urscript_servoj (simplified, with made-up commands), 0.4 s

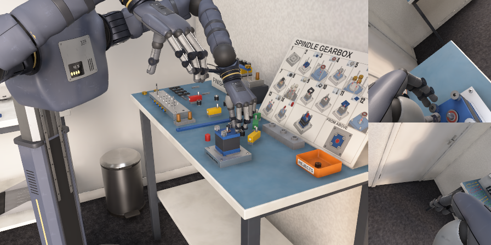R joints 100 43 -68 103 -108 97 -126, 559 -183 383, 0 0 -100, 100 0 0, 96, tips 15 -12 123, 21 106 124, 4 106 125, -13 107 122, -28 104 102. L joints 109 54 -129 110 75 -30 27, 530 199 112, -1 0 -100, -79 61 1, 16, tips 15 -31 124, 24 -63 126, 6 -62 126, -10 -40 66, -21 -39 60. Torso joints 745. Base. Camera 939 -806 575, -47 80 -38, 87 49 -5
right: servoj([1.7442, 0.7557, -1.1821, 1.7912, -1.8901, 1.6910, -2.1918])
right: rq_move(0)
right: set_thumb([0.015, -0.012, 0.123])
right: set_index([0.021, 0.106, 0.124])
right: set_middle([0.004, 0.106, 0.125])
right: set_ring([-0.013, 0.107, 0.122])
right: set_little([-0.028, 0.104, 0.102])
left: servoj([1.9050, 0.9364, -2.2548, 1.9256, 1.3172, -0.5195, 0.4769])
left: rq_move(211)
left: set_thumb([0.015, -0.031, 0.124])
left: set_index([0.024, -0.063, 0.126])
left: set_middle([0.006, -0.062, 0.126])
left: set_ring([-0.010, -0.040, 0.066])
left: set_little([-0.021, -0.039, 0.060])
set_torso([0.745])
set_base([0.000, 0.000, 0.0000])

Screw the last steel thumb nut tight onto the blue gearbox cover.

right: servoj([1.7442, 0.7570, -1.1815, 1.7900, -1.8895, 1.6905, -2.1939])
left: servoj([1.7122, 0.9053, -2.0006, 2.0506, 0.8282, -1.0439, 1.3941])
left: set_index([0.024, -0.062, 0.126])
left: set_middle([0.006, -0.062, 0.125])
set_base([0.000, 0.000, 0.0002])
